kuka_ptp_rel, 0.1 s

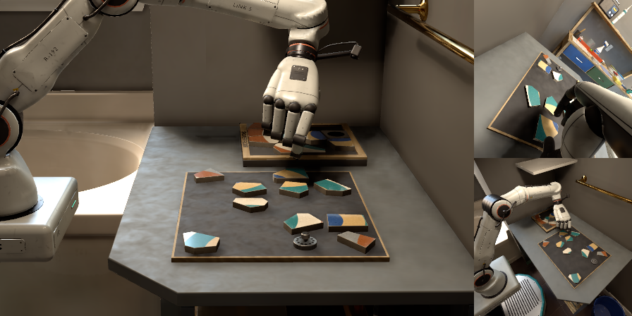R joints -14 38 68 -70 117 76, 670 28 60, -10 2 -99, -17 -98 0, 29, tips 23 31 156, 23 102 157, 9 62 106, -14 57 93, -30 55 85. Torso joints 381. Base. Camera 520 -1418 535, 2 95 -32, 100 -2 0

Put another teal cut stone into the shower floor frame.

PTP_REL {A1 2.15, A2 0.15, A3 0.11, A4 0.35, A5 0.98, A6 0.02}
GRIP(29.5)
